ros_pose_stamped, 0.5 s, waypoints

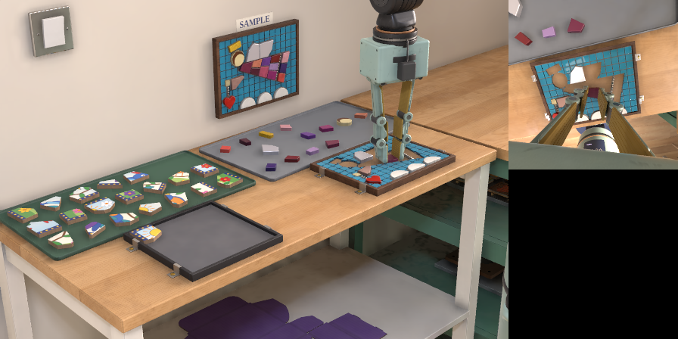R 515 -61 40, 0 0 -100, -31 -95 0, 26. Camera -598 1236 723, 71 -58 -39, -64 -76 -2
pose: {position: {x: 0.5153, y: -0.0610, z: 0.0402}, orientation: {x: 0.988, y: -0.155, z: 0.000, w: 0.000}}
gripper: {position: 0.0262}

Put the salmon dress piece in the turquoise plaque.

pose: {position: {x: 0.5157, y: -0.0620, z: 0.0461}, orientation: {x: 0.988, y: -0.155, z: 0.000, w: 0.000}}
gripper: {position: 0.0412}
